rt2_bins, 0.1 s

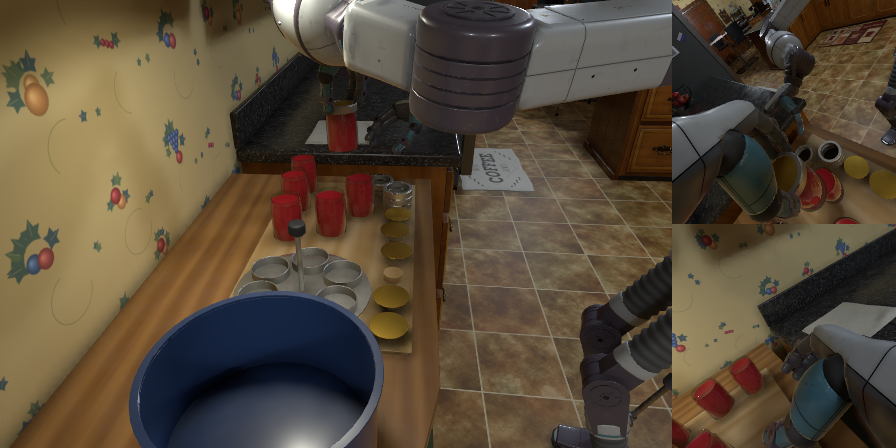R 667 -10 124, 41 70 -58, 86 -51 0, 78, tips 21 9 153, 29 107 154, 6 107 154. L 697 182 277, -1 0 -100, 24 97 0, 58, tips 19 -17 153, 35 -94 155, 9 -97 155. Base. Camera 312 1083 551, 36 -79 -50, -92 -40 -4

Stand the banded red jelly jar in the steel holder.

0 128 128 128 128 128 128 89 128 128 128 128 128 128 128 128 128 119 147 128 128 128 144 164 128 128 128 128 128 128 128 128 128 128 128 128
